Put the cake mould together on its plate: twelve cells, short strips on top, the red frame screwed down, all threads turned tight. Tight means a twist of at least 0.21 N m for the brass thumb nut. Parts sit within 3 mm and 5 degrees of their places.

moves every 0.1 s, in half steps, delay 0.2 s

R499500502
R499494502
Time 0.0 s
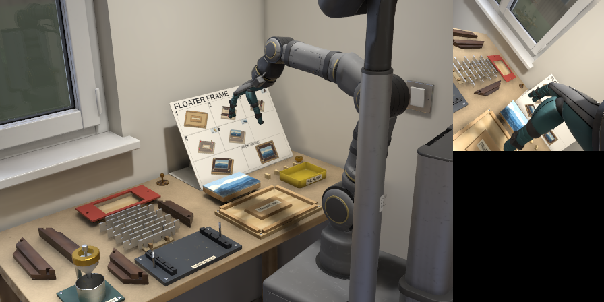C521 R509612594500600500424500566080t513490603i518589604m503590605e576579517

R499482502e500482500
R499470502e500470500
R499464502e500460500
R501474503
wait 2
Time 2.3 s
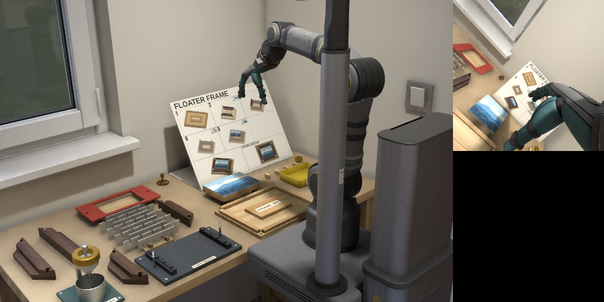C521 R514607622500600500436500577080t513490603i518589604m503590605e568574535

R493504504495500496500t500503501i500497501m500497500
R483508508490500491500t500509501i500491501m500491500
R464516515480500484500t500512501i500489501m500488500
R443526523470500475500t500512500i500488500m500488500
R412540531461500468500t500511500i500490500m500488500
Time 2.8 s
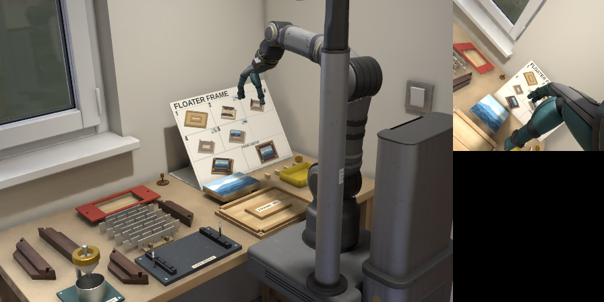C521 R513607622502600497436503577074t513496605i518582606m503584605e568573537

R384554535458500465500t500511500i500489500m500488500
R361566532467500472500t500513500i500489500m500488500
R351572525476500481500t500512500i500489500m500488500
R349578512t500510500i500488500m500488500
R349582498t500510500i500487500m500488500
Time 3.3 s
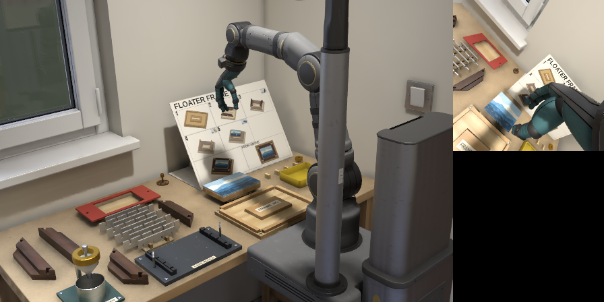C521 R495616627522594474440533573038t513514605i518565606m503564605e552574558

R353588476501500502500t500511500i500493500m500494500
R360592459t500504500i500494500m500494500
R369596443t500505500
R374600432503498503500t500504498i500495498m500498499
R380602425503500505500t501513496i500491497m500496498
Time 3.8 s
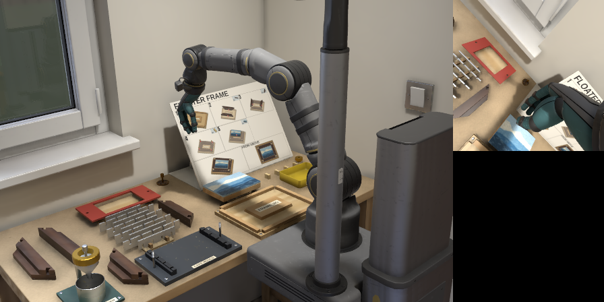C521 R467632624524593472441537572012t513526605i518551606m503551606e535582571

R386606421t500501500i500500499m500499500
R393608417503500505500i500503501
R397610416505500506500m500501501
R400612415507498506500
R401608417510500509500
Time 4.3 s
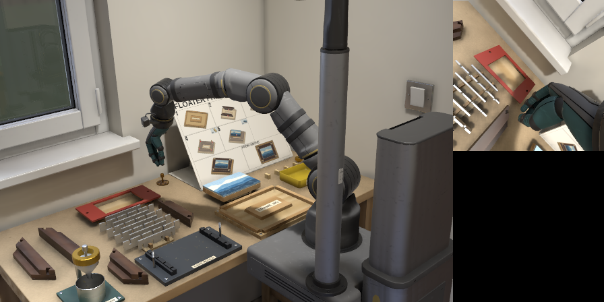C521 R444652610522594473440535572005t513531604i518548605m503549605e522589570

R413592427524500519500
R429570438537500532500
R450544450548500541500
R468526461550498544500
R481520474539498536500
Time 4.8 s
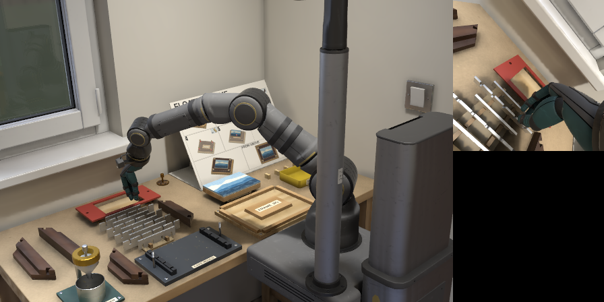C521 R427671596513598486437519576006t513530604i518549605m503549605e511597563

R490520483524498524500
R496516493
R499510498505500506500
hold
hold
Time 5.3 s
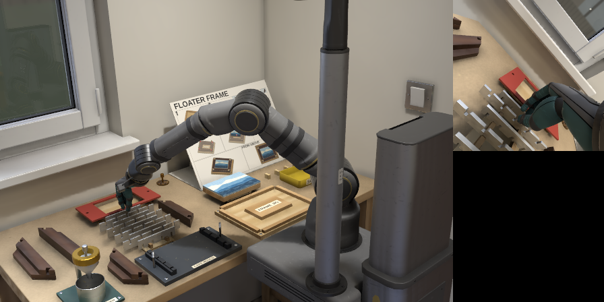C521 R422675592494600507436491576006t513530604i518549605m503549605e511594549

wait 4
R503498503
hold
hold
R503498503
hold
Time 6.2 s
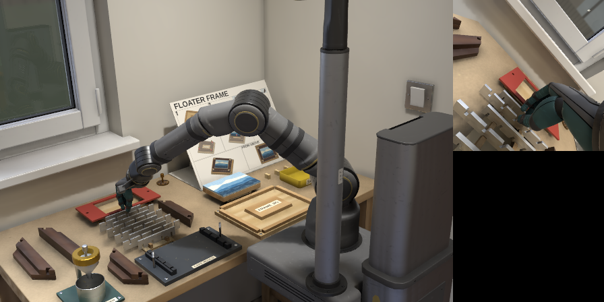C521 R422675592493599508436490576006t513530604i518549605m503549605e510595548

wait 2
R501506502
R502512501
R502520501
R502522501
R502522501502498501500
R500518500
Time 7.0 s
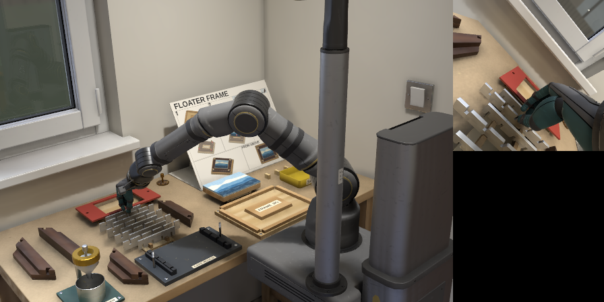C521 R423677592493599508436490576006t513530604i518549605m503549605e510595548

hold
R501506502500500500500
hold
Rt500503500i500498500m500497500
Rt500505500i500495500m500495500
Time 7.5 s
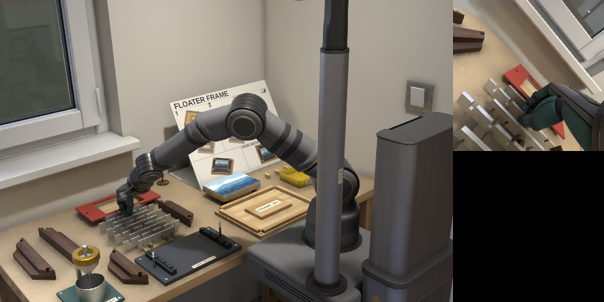C521 R422680592493599508435489576006t513530604i518549605m503549605e509597547

Rt500505500m500495500
Rt500500499i500495500m500500499
Rt500504498i500498499m500499499
Rt501507497i500497498m500498499
Ri500498498
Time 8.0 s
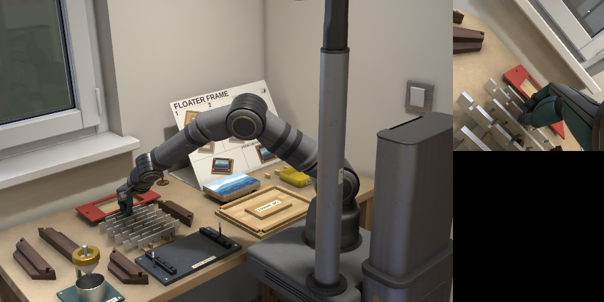C521 R422680592493599508436489576001t513532605i518545606m503545606e509597547

hold
Rt500506499
Ri499497499
hold
hold
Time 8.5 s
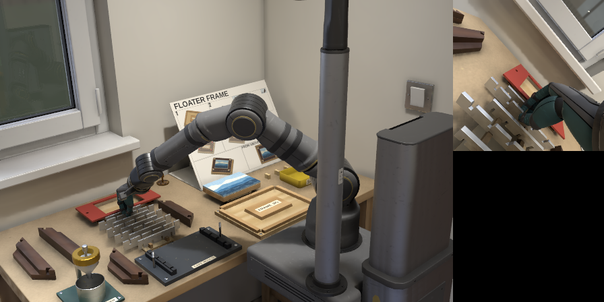C521 R422680592493599508436489576000t513533604i518546605m503545605e509597547

hold
R501490502
R502478501
R504454499
R513436491
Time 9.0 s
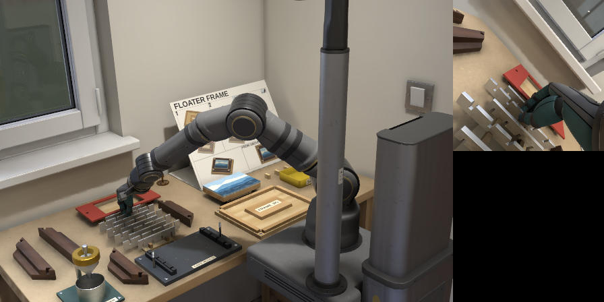C521 R423680592493599508436489576000t513533605i518546605m503546605e509597547

R536442469499500498500
R564458444499500496500
R587478423500500494500
R600490413500500494500
R605496410500502494500
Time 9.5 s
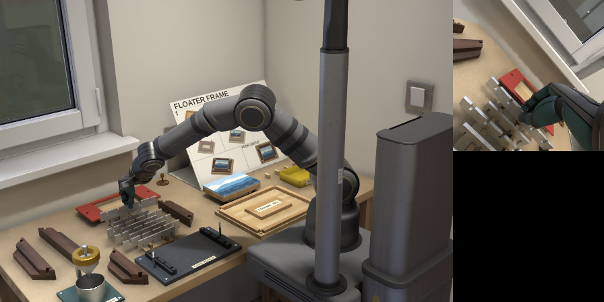C521 R426671589494599508436490576000t513533605i517546605m503546606e515590546

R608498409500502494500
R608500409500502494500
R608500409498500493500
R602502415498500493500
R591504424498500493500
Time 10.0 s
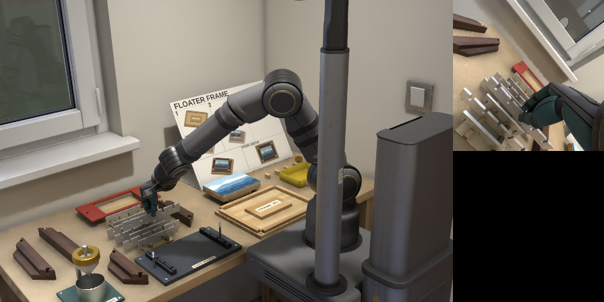C521 R446670571497600508436492576000t513533605i517546605m503546606e530580538

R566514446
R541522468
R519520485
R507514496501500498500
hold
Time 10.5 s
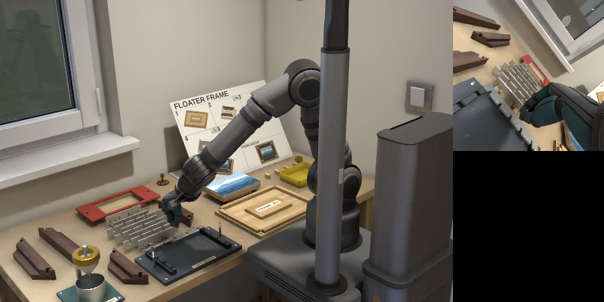C521 R461671558500600507435494576000t513536604i517544605m503544605e541576539

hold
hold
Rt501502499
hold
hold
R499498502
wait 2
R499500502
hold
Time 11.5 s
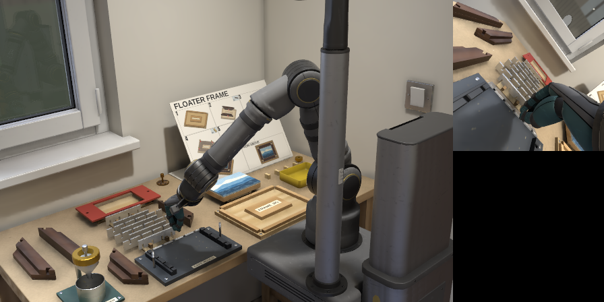C521 R462673557501600508435495576000t513535604i517544605m503544605e540576538

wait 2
R504500507496500499500t500501500i500499500
R509500513492500498500t500492502i501508502m500509502
R515500521489500495500t500475503i501524503m500524503
R518500524485500494500t500465501i500533501m500531501
R519500526484500491500t500470498i500528498
R517500526484500491500t500483498m500517498
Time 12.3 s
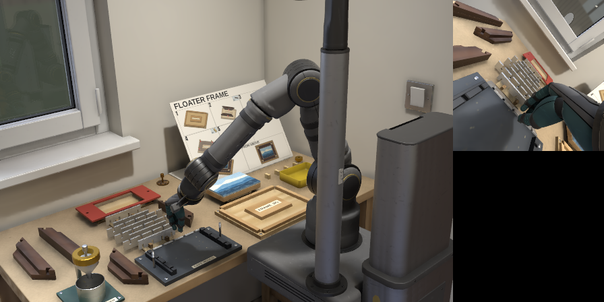C521 R463673558502600505435498576014t513527606i518554607m503554607e541576539

R517502528484500491500
R519502528485502494500m500505499
R517504526485502494500
R518506524485502494500t500499500
R513510520487500494500
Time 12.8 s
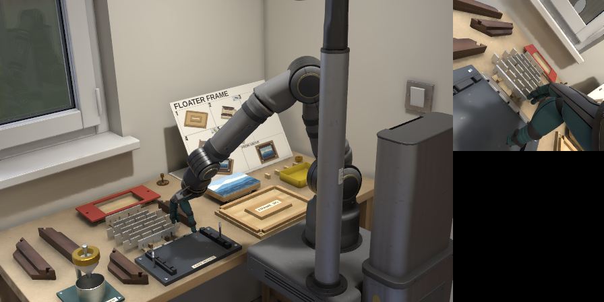C521 R466673562508600495435509576071t513498605i518582605m503581606e543575543

R510514515
R505518510
R504522507
R503522505498500499500
R501522504
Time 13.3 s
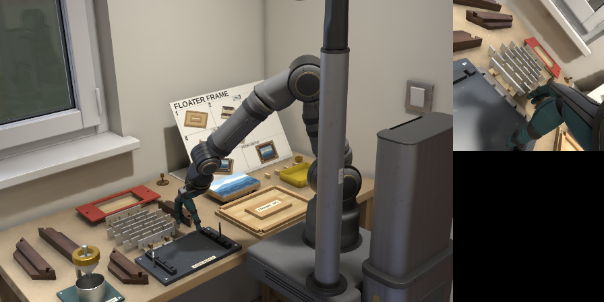C521 R469675566511599487436517575072t513497605i518582605m503582605e542575544

R501520502
R499516502
hold
hold
hold
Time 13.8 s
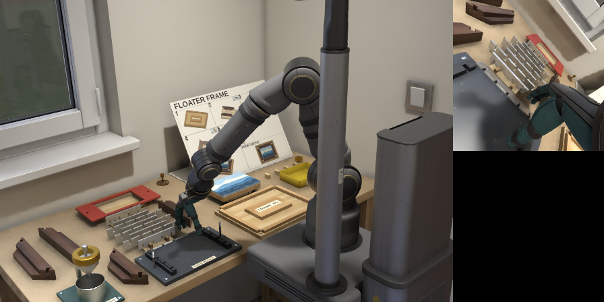C521 R469680566511598487436517575072t513497605i518582605m503582605e539575543

hold
R502504501
R502510501
R502516501
R502520501
R502520499
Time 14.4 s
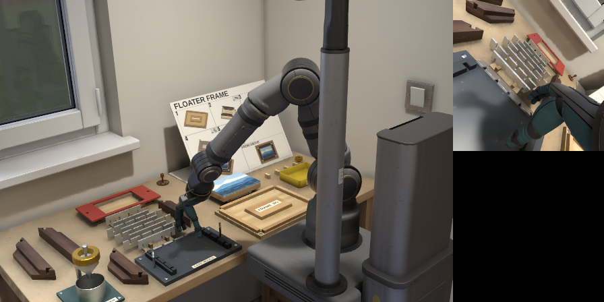C521 R469681566511598487436517575072t513497605i518582605m503582605e539576543

R505516497
R506510495
R508504494
R508502494
R509502492
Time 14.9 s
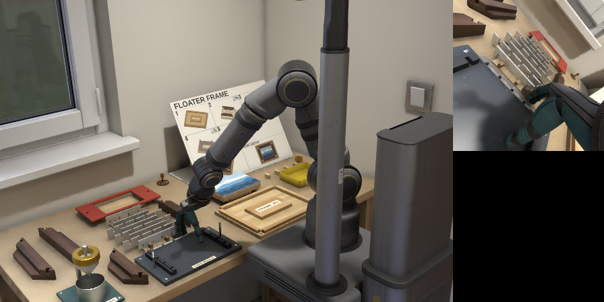C521 R470684565511599487436517575072t513497605i518582605m503582605e536577542

R509502492
hold
R506500493m500498500
R506500495
hold
